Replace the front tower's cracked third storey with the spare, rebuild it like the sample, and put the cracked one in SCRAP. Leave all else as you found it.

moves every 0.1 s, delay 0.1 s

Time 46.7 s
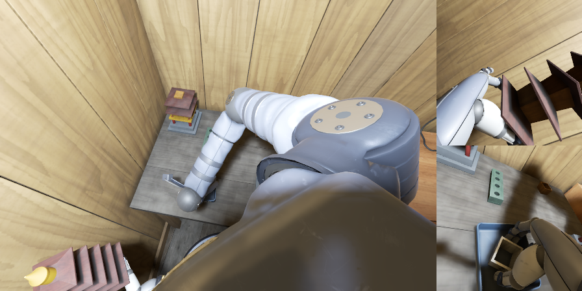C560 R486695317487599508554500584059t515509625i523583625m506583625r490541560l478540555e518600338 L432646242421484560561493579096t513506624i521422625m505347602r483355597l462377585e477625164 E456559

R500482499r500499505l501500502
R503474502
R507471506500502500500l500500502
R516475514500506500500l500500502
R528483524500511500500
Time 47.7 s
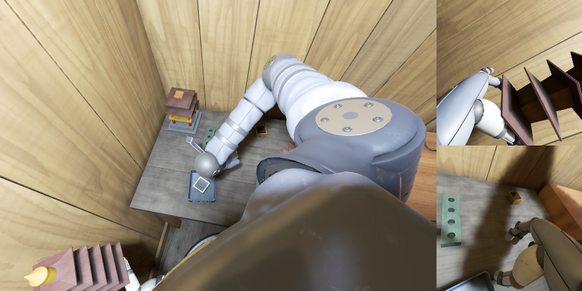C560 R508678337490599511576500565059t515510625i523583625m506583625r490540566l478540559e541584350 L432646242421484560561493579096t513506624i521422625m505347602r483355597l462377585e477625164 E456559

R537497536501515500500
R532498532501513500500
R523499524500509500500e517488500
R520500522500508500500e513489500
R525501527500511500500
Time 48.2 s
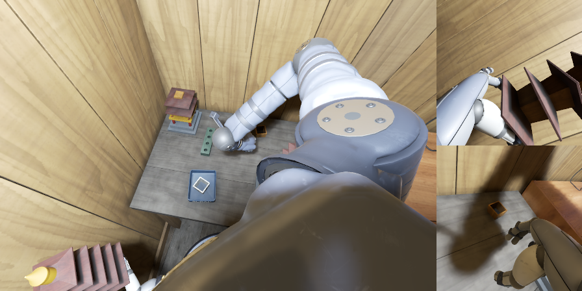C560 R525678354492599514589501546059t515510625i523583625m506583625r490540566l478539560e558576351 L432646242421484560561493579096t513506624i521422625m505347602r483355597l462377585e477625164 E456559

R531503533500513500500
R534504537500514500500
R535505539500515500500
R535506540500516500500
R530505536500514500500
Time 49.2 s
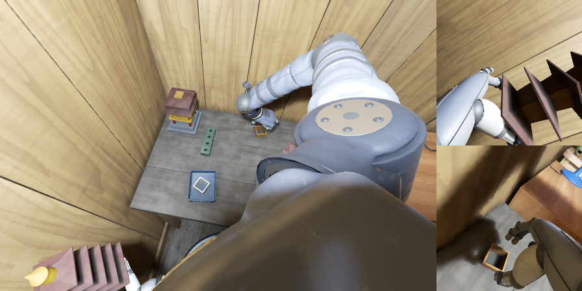C560 R551682385498599515600501508059t515510625i523583625m506583625r490540566l478539560e567572349 L432646242421484560561493579096t513506624i521422625m505347602r483355597l462377585e477625164 E456559

R501508500501500499500t500496500i500505500m500505500
R503516502
R503520502t500496500
R502520502
R502518501e488511500
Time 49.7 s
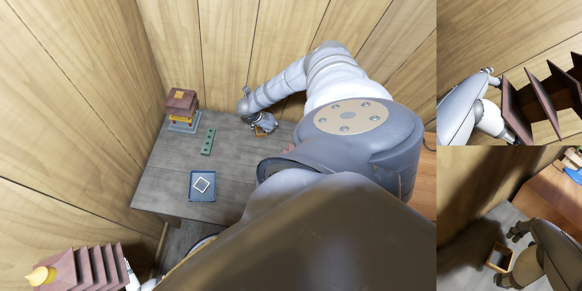C560 R552688385499599516600500508067t515506625i524588625m506588625r490540566l478539560e564576349 L432646242421484560561493579096t513506624i521422625m505347602r483355597l462377585e477625164 E456559

R501516500e488510500
R499514500
R500512500
R500507500
hold
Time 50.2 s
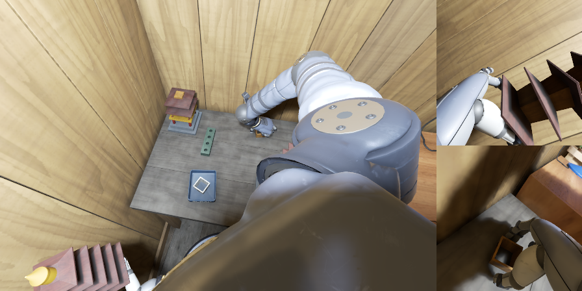C560 R552696386499599516600500508068t515506625i524588625m506588625r490540566l478539560e558582349 L432646242421484560561493579096t513506624i521422625m505347602r483355597l462377585e477625164 E456559

hold
Rt500504500i500496500m500496500
Ri500495500m500495500
Rt500505500i500495500m500495500
Rt500504500i500495500m500495500
Rt500504500i500495500m500495500
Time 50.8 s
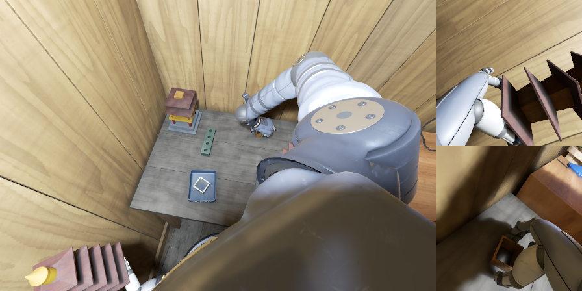C560 R552697386499599516600500508059t515510625i523583625m506583625r490540566l478539560e558582349 L432646242421484560561493579096t513506624i521422625m505347602r483355597l462377585e477625164 E456559

Rt500504500i500495500m500495500
Rt500504500i500495500m500495500
Rt500504500i500495500m500495500
Rt500504500i500495500m500495500
Rt500504500i500495500m500495500
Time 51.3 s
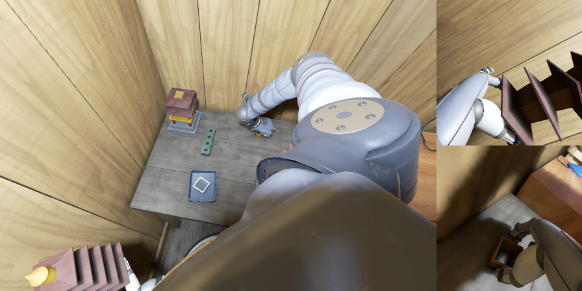C560 R552697386499599516600500508046t515515625i523576625m506576625r490540566l478539560e558582349 L432646242421484560561493579096t513506624i521422625m505347602r483355597l462377585e477625164 E456559

Rt500502500i500499500m500499500
Rt501508499i500498499m500498499r500501498l501501498
Rt501513498i500496499m500497499r500500497
Rt501514498i499495499m500495499l501501497
Rt500514498i499493499m500493498r500500497l501500497
Ri499492499r500500497
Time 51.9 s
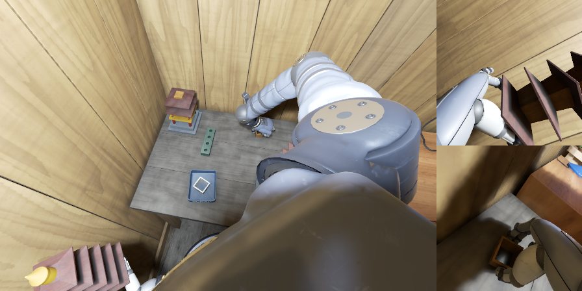C560 R552697386499599516600500508043t515517624i524575625m506575625r490540564l479540558e558582349 L432646242421484560561493579096t513506624i521422625m505347602r483355597l462377585e477625164 E456559

R500498499r500500497l500500498
R500488499t501513498r500500497l500500498
R500476500500499500500
R499466501500498500500r500500497l500501498
R497462500500495500500
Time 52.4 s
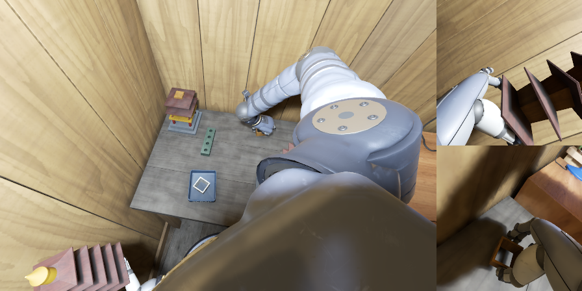C560 R552691386499599516600500508043t515517624i523574625m506575625r491540560l479540554e561578349 L432646242421484560561493579096t513506624i521422625m505347602r483355597l462377585e477625164 E456559

R493467501500490500500
R488476501500486500500r499501499l500501498
R483481503500483499500
R479481504500482500500
R475481504500481500500r500501499
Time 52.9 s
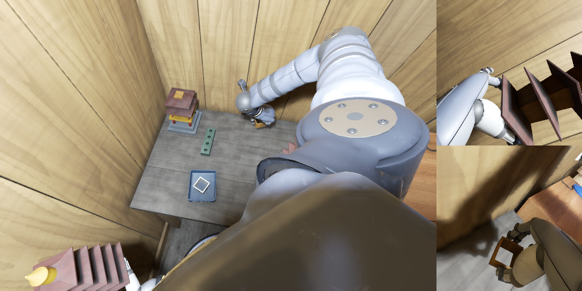C560 R546675386496599515596499529043t515516624i523574625m506574625r490541557l478541552e570568350 L432646242421484560561493579096t513506624i521422625m505347602r483355597l462377585e477625164 E456559

R472481505500481500500
R471482505500483500500
R471484505500485500500r500502499
R474487505500488500500
R476489505500489500500e492496504
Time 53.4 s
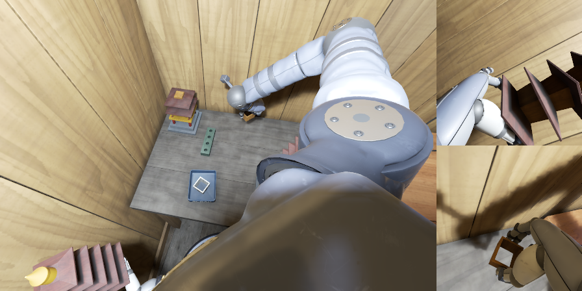C560 R531665389492599513581499558043t515516624i523574625m506574625r490542556l478541551e570564350 L432646242421484560561493579096t513506624i521422625m505347602r483355597l462377585e477625164 E456559

R469487506500487500500e490494505
R459482507500484500500e486495506
R453481508500483500500e482496507
R450482509500483501500
R450483510500484501500
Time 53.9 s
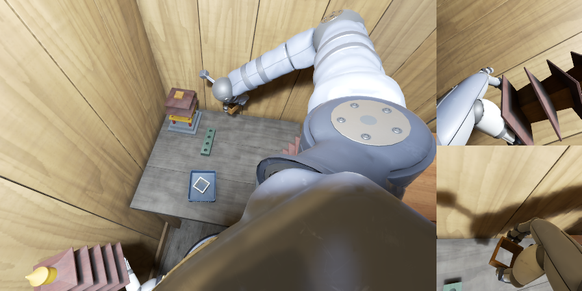C560 R512657392489599510563499578043t515516624i523574625m506574625r490543556l478541551e563562353 L432646242421484560561493579096t513506624i521422625m505347602r483355597l462377585e477625164 E456559

R451483510500485500500
R451483510500485500500
R450484510500486500500
R449485509500487500500
R450486509500487500500
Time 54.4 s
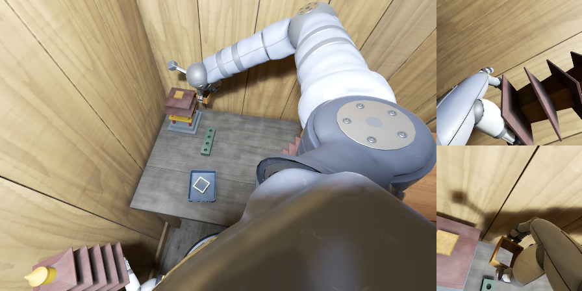C560 R484648397486599506538500593043t515516624i523574625m506574625r490543556l478541551e550560356 L432646242421484560561493579096t513506624i521422625m505347602r483355597l462377585e477625164 E456559

R453487509501488500500e467495502
R459489508501490501500
R472499505500493501500
R486507503
R496507501500499500500
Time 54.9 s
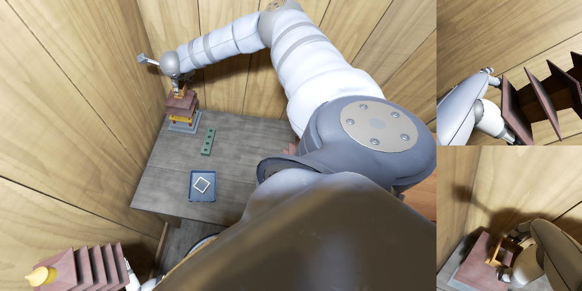C560 R461643401485599503519500598043t515516624i523574625m506574625r490543556l478541551e534559357 L432646242421484560561492579096t513506624i521422625m505347602r483355597l462377585e477625164 E456559

hold
hold
hold
R499503501
R499507502
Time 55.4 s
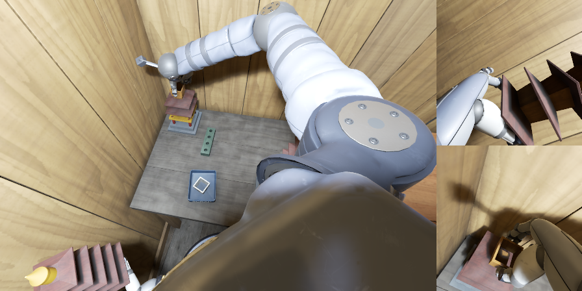C560 R460645401485599503518500598043t515516624i523574625m506574625r490543556l478541551e532560357 L432646242421484560561493579096t513506624i521422625m505347602r483355597l462377585e477625164 E456559

R500509502
R500508501
R500507500
R500506499
hold
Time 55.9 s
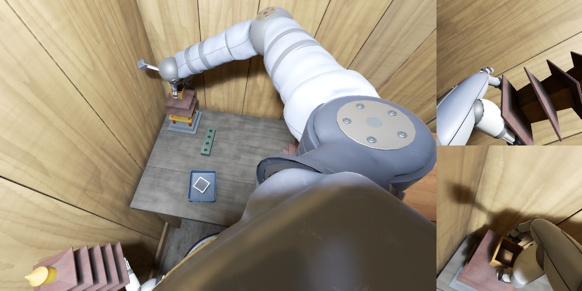C560 R459649402485599503518500598043t515516624i523574625m506574625r490543556l478541551e530563356 L432646242421484560561493579096t513506624i521422625m505347602r483355597l462377585e477625164 E456559

R500501500
hold
hold
Rt501510498i500495499m500495499
Rt500503500i500498500m500498500
Rt500499500i500501500m500501500
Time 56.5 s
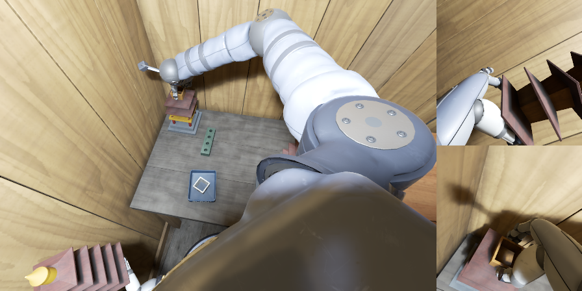C560 R459650402485599503518500598043t515516624i524574625m506574625r490543556l478541551e530563356 L432646242421484560561493579096t513506624i521422625m505347602r483355597l462377585e477625164 E456559

Rt500498500i500502500m500502500
Rt500497500i500504500m500504500
Rt500496500i500504500m500504500
Rt500491500i500511500m500511500r500498504l500500503
Ri500510500m500510500r500499504l500499503
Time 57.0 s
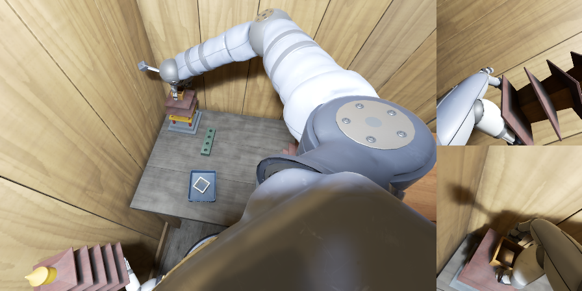C560 R459650402485599503518500598051t515513624i524578625m506578625r490543556l478541551e530563356 L432646242421484560561493579096t513506624i521422625m505347602r483355597l462377585e477625164 E456559

Rr500498507l501498506
Rl500499503
R500498500r500500504l500500503
R500491500r500500502l500500502
R500483500r500500502
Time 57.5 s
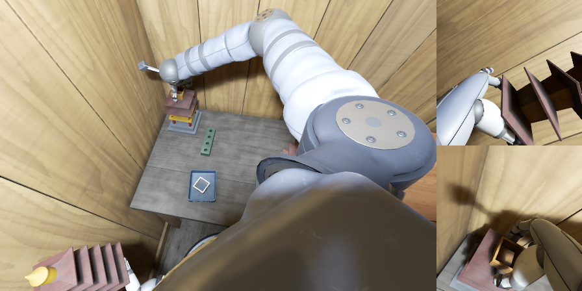C560 R459650402485599503518500598068t515505624i524588625m506588625r490541563l478540557e530563356 L432646242421484560561493579096t513506624i521422625m505347602r483355597l462377585e477625164 E456559

R501476499500501500500
R501473499r500500502l500500501
R502474495r500499501
R506479489500500499500
R512486477499501497500l501499501
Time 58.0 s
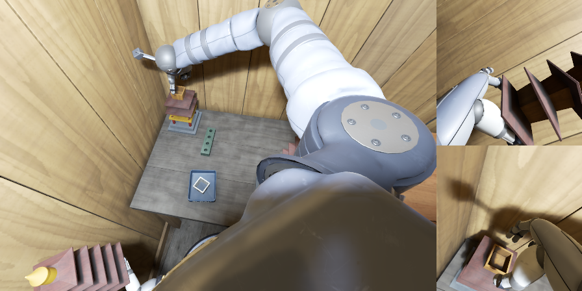C560 R460638401485599503519500598068t515505624i524588625m506588625r490541566l478540559e534557357 L432646242421484560561493579096t513506624i521422625m505347602r483355597l462377585e477625164 E456559

R516491466499502495500
R519490461498503494500
R518486462498503494500
R514484470498502495500
R509485480499502496500
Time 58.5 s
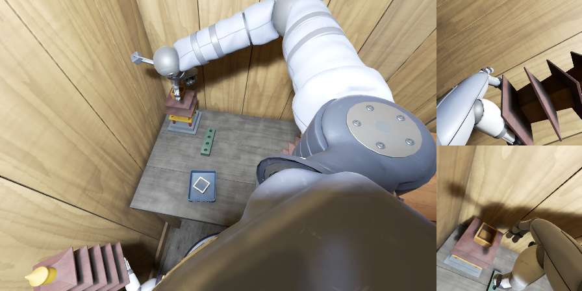C560 R469630384493600502522500597068t515505624i524588625m506588625r490540566l479539560e541553357 L432646242421484560561493579096t513506624i521422625m505347602r483355597l462377585e477625164 E456559

R505486487499502496500
R503487491499502496500e497491500
R502491495e498492500
R501497497499500499500
hold
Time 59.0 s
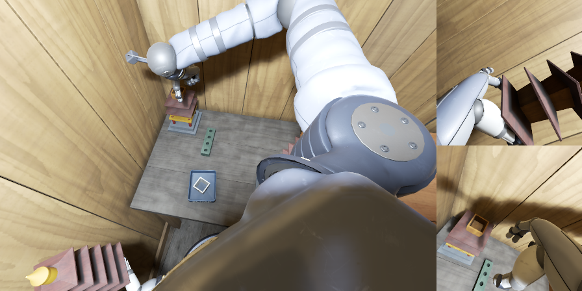C560 R472624377500600501525499597068t515505624i524588625m506588625r490540566l479539560e542549357 L432647242421484560561493579096t513506624i521422625m505347602r483355597l462377585e477625164 E456559

hold
R500500501
B500500496
B500500489
B500500480
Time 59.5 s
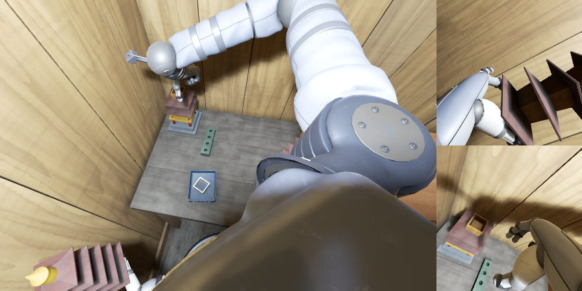C560 R472624377500600500525500597068t515505624i524588625m506588625r490540566l479539560e542549357 L432647242421484560561493579096t513506624i521422625m505347602r483355597l462377585e477625164 E456559

R502500500 B500500471
B500500463
B500500456
R501500500 B500500449
B500500443
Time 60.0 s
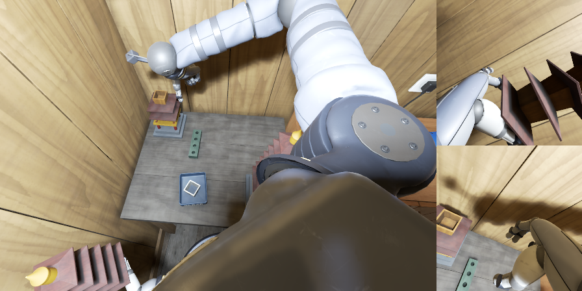C560 R473624377500600500525500597068t515505624i524588625m506588625r490540566l479539560e542549357 L432647242421484560561493579096t513506624i521422625m505347602r483355597l462377585e477625164 E456559

L501499501 B500500437
R501500500 B500500432
B500500428
B500500424
R501500499500501500500 B500500421
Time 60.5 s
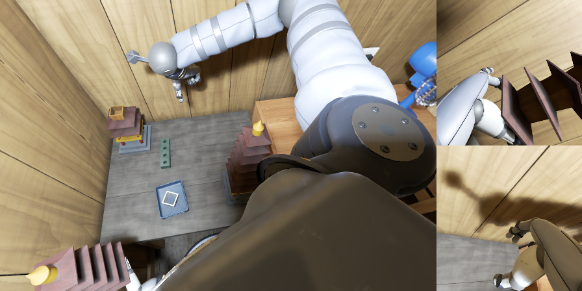C560 R473624377500600500525500597068t515505624i524588625m506588625r490540566l479539560e543549357 L433647243421484560561493579096t513506624i521422625m505347602r483355597l462377585e477625164 E456559

B500500419
B500500418
R500499500 B500500418
B500500419
B500500420
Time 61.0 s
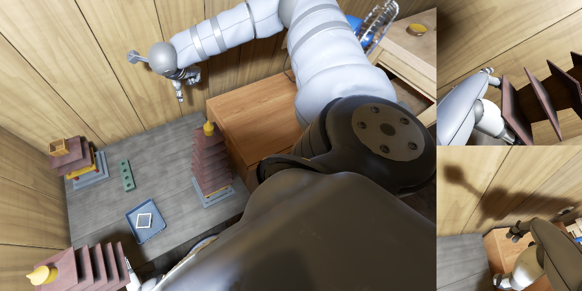C560 R473624377500600500526500597068t515505624i524588625m506588625r490540566l479539560e543549357 L432646243421484560561493579096t513506624i521422625m505347602r483355597l462377585e477625164 E456559

B500500422
B500500425
B500500429
B500500434
B500500440
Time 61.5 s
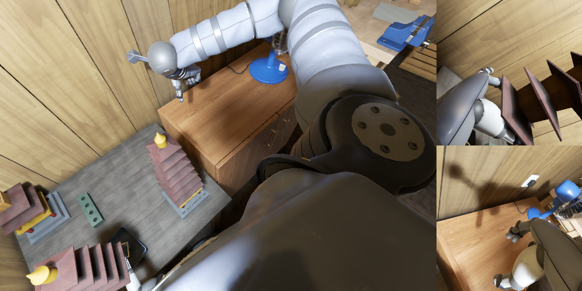C560 R473624377500600500526500597068t515505624i524588625m506588625r490540566l479539560e543549357 L432646243421484560561493579096t513506624i521422625m505347602r483355597l462377585e477625164 E456559

B500500446
R499500499 B500500453
L499500499 B500500460
B500500467
B500500475
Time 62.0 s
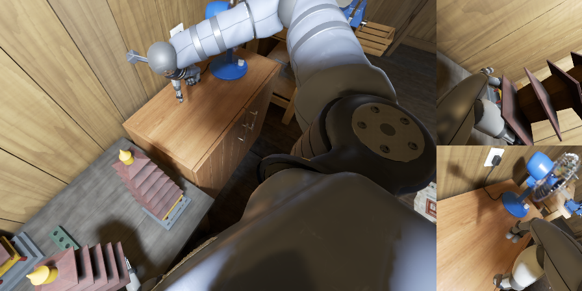C560 R473624377500600500526500597068t515505624i524588625m506588625r490540566l479539560e542549357 L432647243421484560561493579096t513506624i521422625m505347602r483355597l462377585e477625164 E456559

R499500500 B500500483
R498500500500499500500 B500500492
hold
hold
R500499499
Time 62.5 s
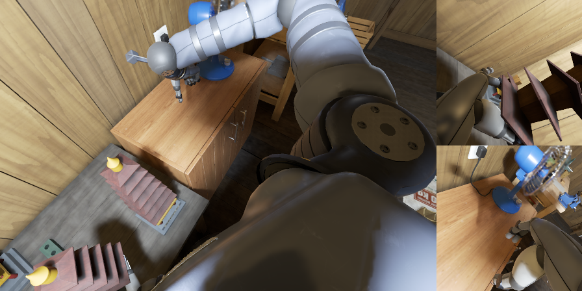C560 R472624377500600500525500597068t515505624i524588625m506588625r490540566l479539560e542549357 L432647242421484560561493579096t513506624i521422625m505347602r483355597l462377585e477625164 E456559

hold
hold
hold
E508500
E527500
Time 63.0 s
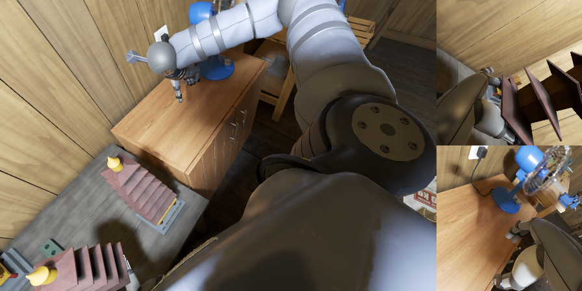C560 R472624377500600500525500597068t515505624i524588625m506588625r490540566l479539560e542549357 L432647243421484560561493579096t513506624i521422625m505347602r483355597l462377585e477625164 E456559

E556500
E588500
E617500
E639500
E652500
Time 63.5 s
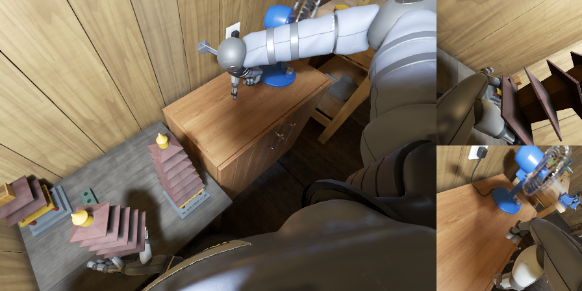C560 R532624377500600500561500579068t515505624i524588625m506588625r490540566l479539560e589549332 L442647270451484586587493548096t513506624i521422625m505347602r483355597l462377585e452625180 E479559

E655500
E650500
E635500
E612500
E582500
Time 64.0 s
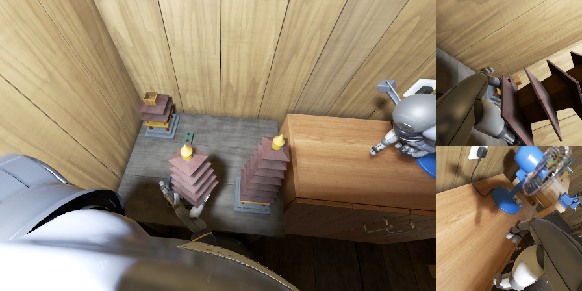C560 R628624312500600500599500511068t515505624i524588625m506588625r490540566l479539560e635549240 L488647302528484595595493471096t513506624i521422625m505347602r483355597l462377585e431625232 E525559

E548500
hold
hold
hold
hold
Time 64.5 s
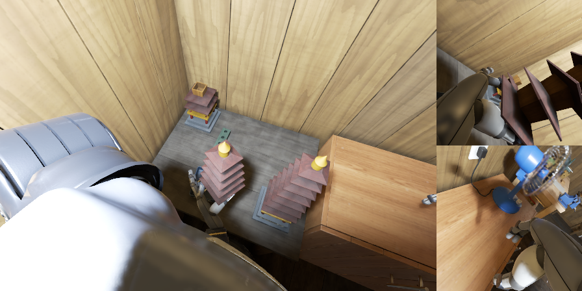C560 R643624282500600500599500488068t515505624i524588625m506588625r490540566l479539560e633549210 L504647303548484586586493450096t513506624i521422625m505347602r483355597l462377585e433625248 E538559

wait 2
L498499504500499500500
L496499508500498500500
L493500514500496500500
L491500519500494500500
L489499525500493500500
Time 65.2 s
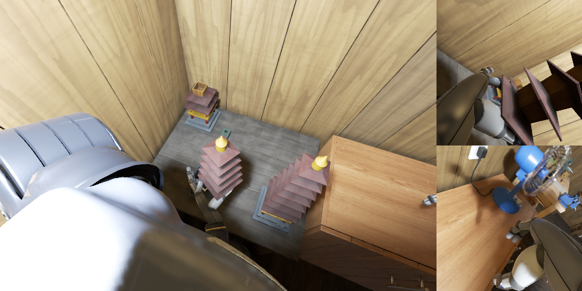C560 R643624282500600500599500488068t515505624i524588625m506588625r490540566l479539560e633549210 L502647308544484588589493454096t513506624i521422625m505347602r483355597l462377585e433625249 E538559

L487499529500492500500
L487500532500492500500
L488500534499492500500
L489500534499493500500e504504516
L490499534500493500500
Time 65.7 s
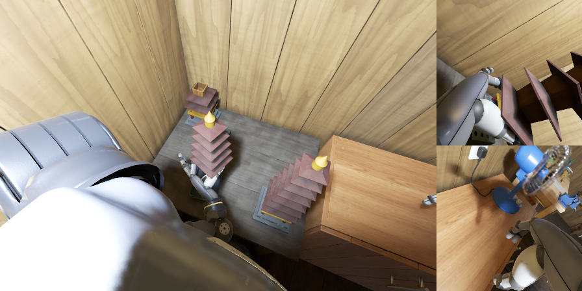C560 R643624282500600500599500488068t515505624i524588625m506588625r490540566l479539560e633549210 L495647325531484594594493467096t513506624i521422625m505347602r483355597l462377585e434627254 E538559

L490500534500493500500
L489500534500493500500
L489500534500494500500
L490499534500494500500
L490500534499494500500
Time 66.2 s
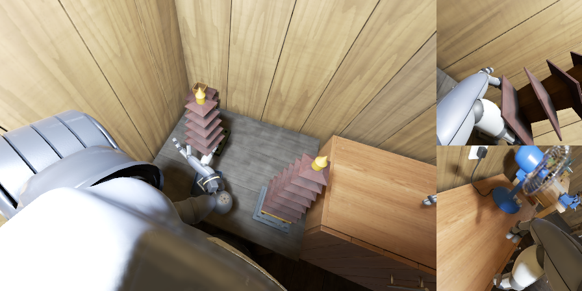C560 R643624282500600500599500488068t515505624i524588625m506588625r490540566l479539560e633549210 L488647344520483597598493479096t513506624i521422625m505347602r483355597l462377585e437629263 E538559

L490500534499494500500e507503520
L490500535500494500500e507502522
L490499535500495500500e509502521
L490499535500495500500e509501520
L491500534499495500500e510501520
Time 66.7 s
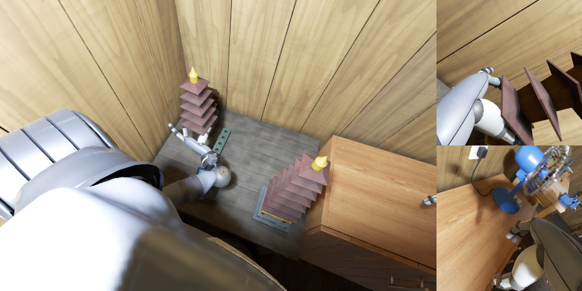C560 R643624282500600500599500488068t515505624i524588625m506588625r490540566l479539560e633549210 L482647363509483598599493490096t513506624i521422625m505347602r483355597l462377585e441630273 E538559

L491500534499495499500e511500521
L491499535500495499500
L491499535500496500500
L491500534499496500500
L492500533499496500500
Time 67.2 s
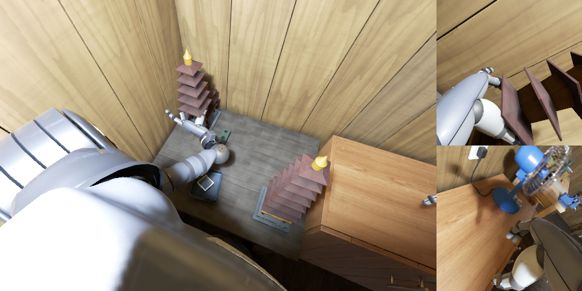C560 R643624282500600500599500488068t515505624i524588625m506588625r490540566l479539560e633549210 L476647382500484599600492498096t513506624i521422625m505347602r483355597l462377585e447630285 E538559

L495499531500497500500
L500499528
L505499525
L508499522
L509499521
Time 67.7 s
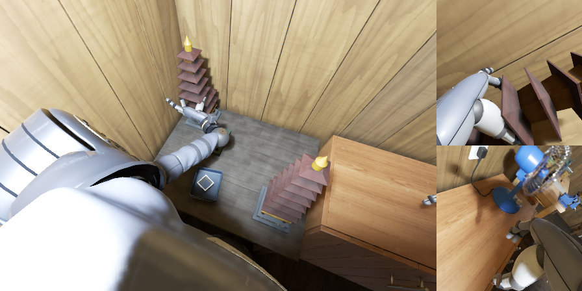C560 R643624282500600500599500488068t515505624i524588625m506588625r490540566l479539560e633549210 L476647398497483599600492502096t513506624i521422625m505347602r483355597l462377585e455628296 E538559

L509500520
L509499518e515492518
L507499514e511493515
L504499510
hold
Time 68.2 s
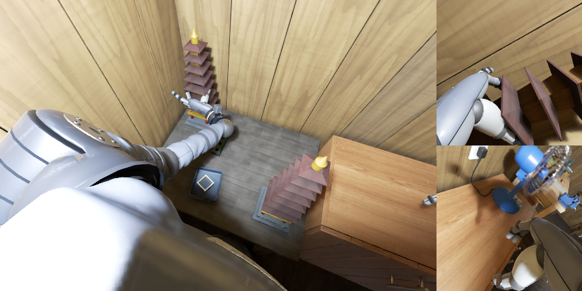C560 R643624282500600500599500488068t515505624i524588625m506588625r490540566l479539560e633549210 L480648408497483599600492502096t513506624i521422625m505347602r483355597l462377585e463624306 E538559

hold
hold
hold
L500500500
L500501500
